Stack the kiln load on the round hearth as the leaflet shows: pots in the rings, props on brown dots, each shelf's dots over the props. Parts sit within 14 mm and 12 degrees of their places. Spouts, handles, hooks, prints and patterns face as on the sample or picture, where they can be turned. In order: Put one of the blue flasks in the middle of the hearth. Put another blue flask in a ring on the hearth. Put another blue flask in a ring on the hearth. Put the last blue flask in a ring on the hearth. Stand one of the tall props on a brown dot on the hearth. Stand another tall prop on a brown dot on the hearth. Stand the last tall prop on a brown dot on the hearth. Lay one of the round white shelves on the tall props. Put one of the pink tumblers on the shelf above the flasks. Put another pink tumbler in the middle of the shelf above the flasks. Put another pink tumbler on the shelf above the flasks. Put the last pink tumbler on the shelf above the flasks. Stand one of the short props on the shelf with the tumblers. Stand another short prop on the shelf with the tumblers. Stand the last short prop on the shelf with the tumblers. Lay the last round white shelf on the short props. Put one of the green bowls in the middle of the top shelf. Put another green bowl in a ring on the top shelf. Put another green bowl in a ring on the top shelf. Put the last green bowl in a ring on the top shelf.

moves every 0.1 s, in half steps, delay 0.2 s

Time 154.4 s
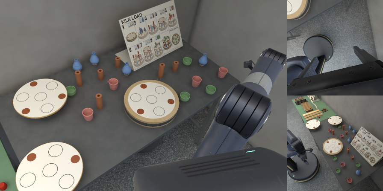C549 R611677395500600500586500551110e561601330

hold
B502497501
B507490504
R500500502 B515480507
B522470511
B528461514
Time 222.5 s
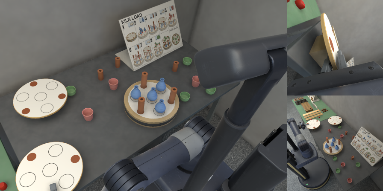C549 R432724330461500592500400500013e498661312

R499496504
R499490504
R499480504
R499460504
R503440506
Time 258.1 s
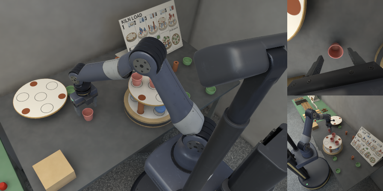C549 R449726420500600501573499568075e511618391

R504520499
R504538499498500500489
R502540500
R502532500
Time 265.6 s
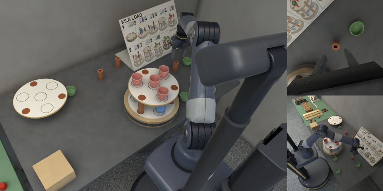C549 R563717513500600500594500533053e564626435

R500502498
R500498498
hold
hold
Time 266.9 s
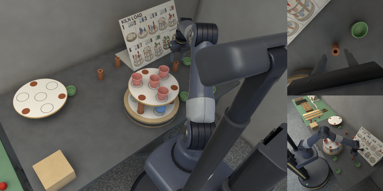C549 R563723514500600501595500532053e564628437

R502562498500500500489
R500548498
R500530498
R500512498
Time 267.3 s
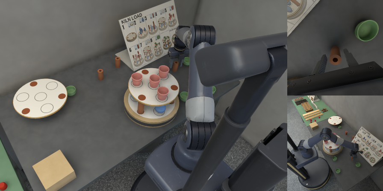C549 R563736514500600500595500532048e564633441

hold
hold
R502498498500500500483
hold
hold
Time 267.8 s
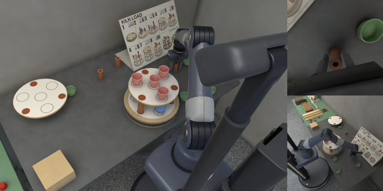C549 R563739514500600500595500532042e564635442

hold
R500498498500500500493
hold
R500492500500500500504
R500480500
R499458494
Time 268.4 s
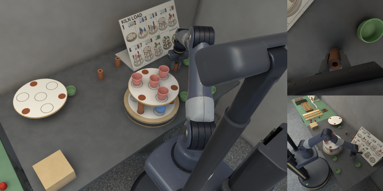C549 R563739514500600500595500532029e564635442

R498434486
R496416472
R492410457
R490412443
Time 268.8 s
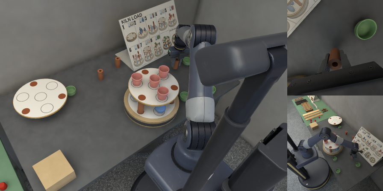C549 R563730512500600500595500532029e564630439

R489418435
R489424429
R488430425
R487434419
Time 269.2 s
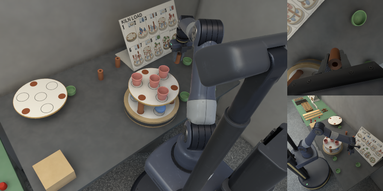C549 R561711501500600500595500532029e563617424

R487440417
R484444413
R484448409
R486456407
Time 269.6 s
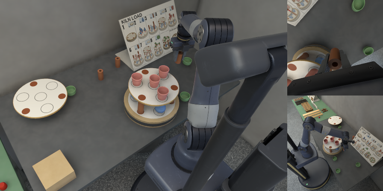C549 R558697484500600501595500532029e563605406

R485464405
R483474403
R483490401
R484514411
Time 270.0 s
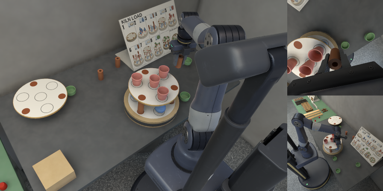C549 R554687463500600501595500532029e563598385

R489540431
R494546458
R498538482
R499524496
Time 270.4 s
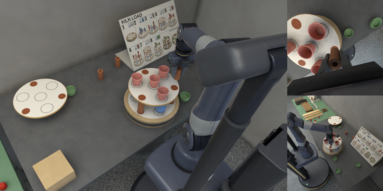C549 R551690444500600500595500532029e565597369

hold
R500500500
hold
hold
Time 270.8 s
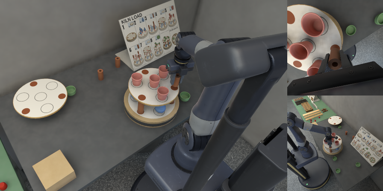C549 R551696442500600500595500532029e565597370

hold
hold
R500502502
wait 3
R502508500
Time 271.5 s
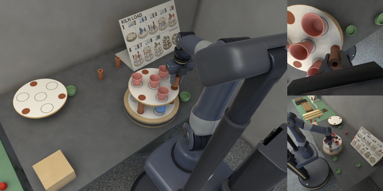C549 R550696442500600500595500532029e565597370

R502518500
R500520500
R500518500
R500514502
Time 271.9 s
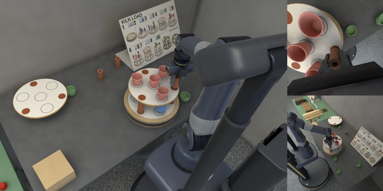C549 R551698442500600500595500532029e565597371

R500510500500500500518
hold
hold
hold
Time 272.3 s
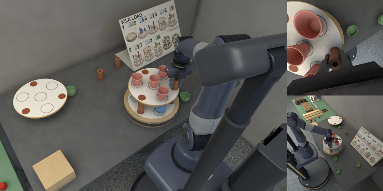C549 R550702442500600500595500532035e564597373

R502498500
R502482500
R500462500500500500506
R498434502
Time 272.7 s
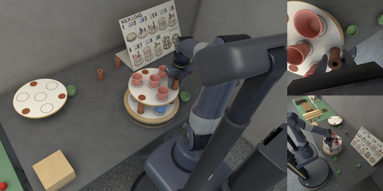C549 R551701442500600500595500532047e564597373

R495414507502502500500
R475420522506510499500
R449438541508520499500
R431468558512526496500
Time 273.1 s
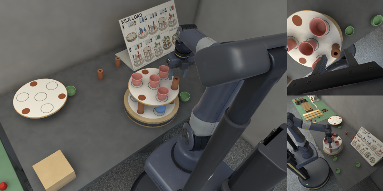C549 R549686443500600502595499530053e566597367

R424496565514528496500
R420514567514528498500
R422524567514528498500
R424528567514526498500
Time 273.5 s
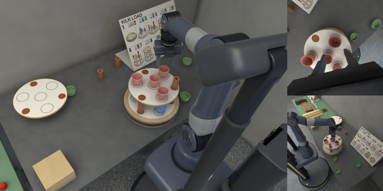C549 R534680456504599510599495511053e563597374

R424532565514526498500
R426536562514526498500
R428538562514526498500
R430540562514526498500
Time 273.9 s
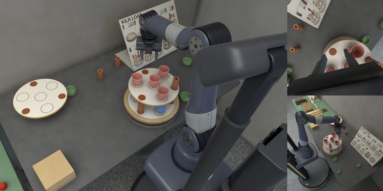C549 R517687471509598519599493490053e553600389

R430542562514526498500
R431544562516526498500
R434546563516528498500
R435548561514528500500
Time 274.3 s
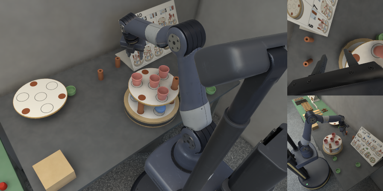C549 R503694483515596525596493472053e540608404

R435550561514526500500
R437550559514526498500
R441554558514526496500
R447556557514524498500
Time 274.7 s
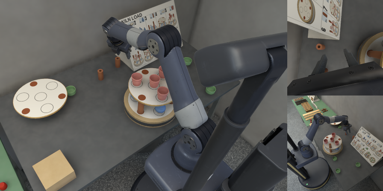C549 R486706498523592532586496449053e525622417

R456552552512522498500
R473542538508514499500
R489530524
R499512510502500502500
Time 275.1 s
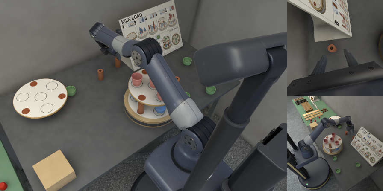C549 R475718510531589534575499434053e512644427

hold
hold
R502498500500500500500
hold
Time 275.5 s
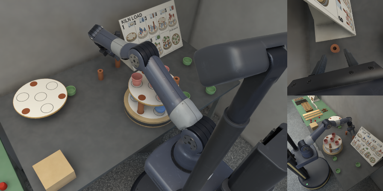C549 R474721512531588535575500434053e510650430

R504510503
R513530510
R521550519
R525564525
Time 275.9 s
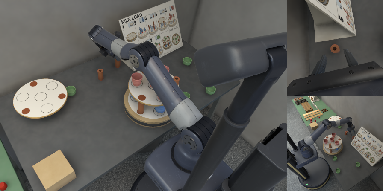C549 R475723513531588535575500434053e510651430

R523558523500500500489
R516540516
R509520509
hold
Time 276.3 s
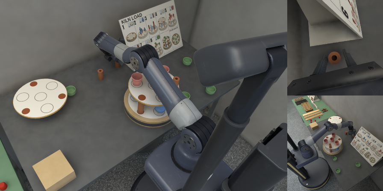C549 R479735517532588535575500433048e511657434

R502500500
R500498498500500500483
hold
hold
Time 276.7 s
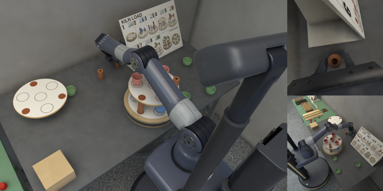C549 R480738519532588535575500434038e511659435

R502498500500500500493
R502496500
R502486500
R502468498502500502504
R503440496
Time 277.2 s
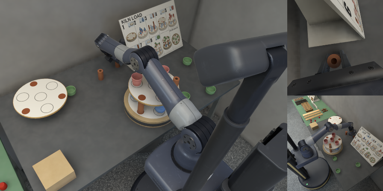C549 R480737519532588535575499434029e511659435

R509416491500500500500
R521408475
R535412457
R547420441
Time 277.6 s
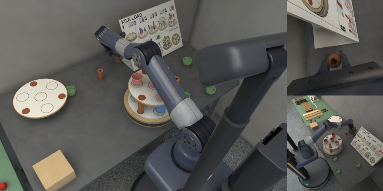C549 R481726518531588536575500434029e513651433

R554432432
R559442426
R558448424
R560454423
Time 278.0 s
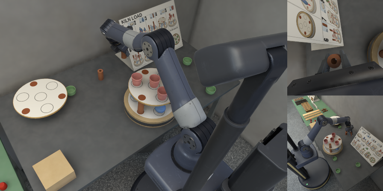C549 R491707504531588536575500434029e521630423

R562456421
R564458421
R562464421
R559474426
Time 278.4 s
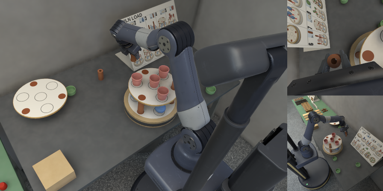C549 R503699489531588536575501434029e533613408

R554484432
R538500453
R519512475
R507510491
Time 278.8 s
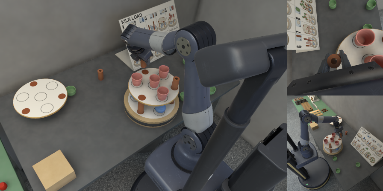C549 R517693472531588536575500434029e544603394

hold
hold
R500508500
R502518500
R502522500
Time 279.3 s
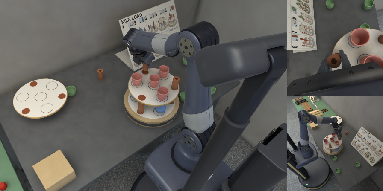C549 R518695470531588536575500434029e546602392

R502520500
R500514500
R500508500500500500518
hold
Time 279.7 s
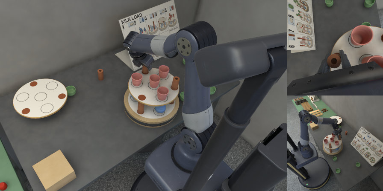C549 R518699470532588536575500434029e544603394

hold
hold
R502496498
R495482493
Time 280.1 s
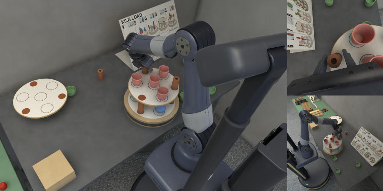C549 R518701470532588536575500434046e544603394

R488464485500500500506
R478436475
R466418470498498502500
R437440484493492505500
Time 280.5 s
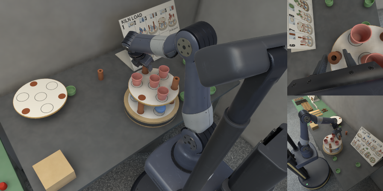C549 R516697468532588535575500434049e545602392

R414474505485488508500
R404510525481484509500
R404534537481482511500
R409550540481482513500
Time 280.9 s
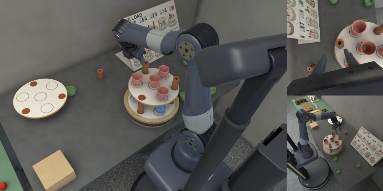C549 R503684465527591532578499438053e543602390

R413556542481482513500
R417562543481482511500
R421566545483482510500
R425570544483482512500
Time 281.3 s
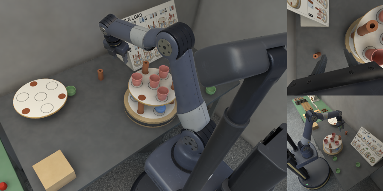C549 R483694473516597521586497449053e530612404

R429572542481482513500
R435576539481482513500
R444574534485484512500
R464558521491490507500
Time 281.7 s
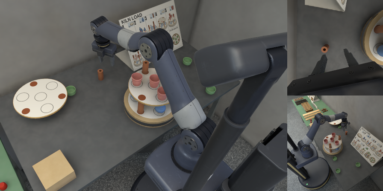C549 R465709483506599508592498462053e517629418

R483540510495496505500
R495520505
hold
hold
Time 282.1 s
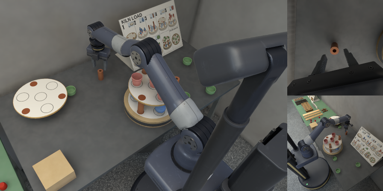C549 R457721488501600501595499470053e511644427

hold
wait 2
R504496497
hold
hold
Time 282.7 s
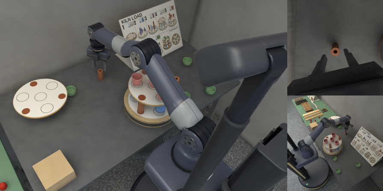C549 R456723488500600500595500470053e511644427

hold
R502520500
R502542500
R502560500
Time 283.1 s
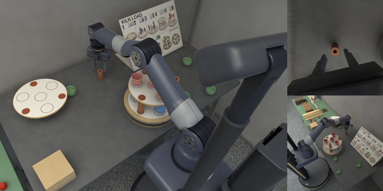C549 R456723488500600500595501470053e511644427

R502562500500500500489
R502550500
R502528500
R502512498
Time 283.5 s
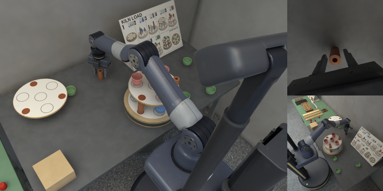C549 R456734488500600500595500470051e510649429

hold
hold
R502498500500500500483
hold
hold
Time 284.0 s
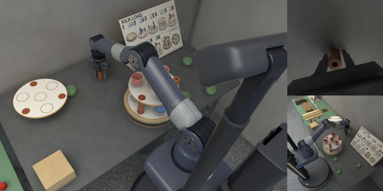C549 R456739488500600500595500470042e509650429

hold
R502496500502500500493
R502484500
R502466498
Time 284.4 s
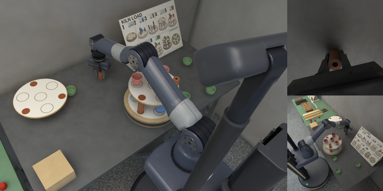C549 R456739488500600500595500470029e509650429

R509440491
R516420482
R528410470
R537410459498500500500
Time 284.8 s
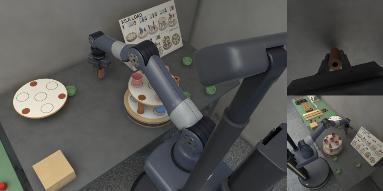C549 R456734488500600501595500470029e511646427

R544412452
R549418445
R555424440
R554428438
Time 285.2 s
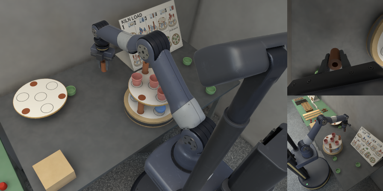C549 R464712479500600501595501470029e518629419

R556432436
R560438434
R563442431
R563446429
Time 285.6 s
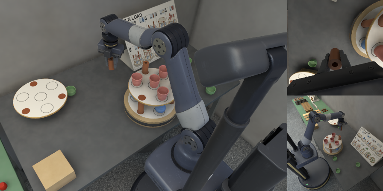C549 R476697466500600501595501470029e530613406

R565452427
R567458425
R568468422
R570480422
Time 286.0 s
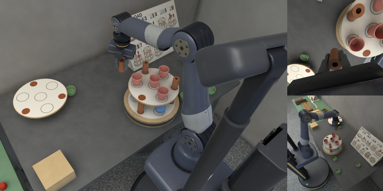C549 R489685450500600501595501470029e544602390

R569502424
R563524427
R547550445
R532566466
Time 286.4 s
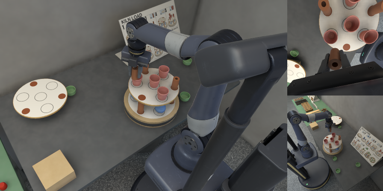C549 R504682433500600501595501470029e559597374

R516556486
R505536495
R502516500
hold
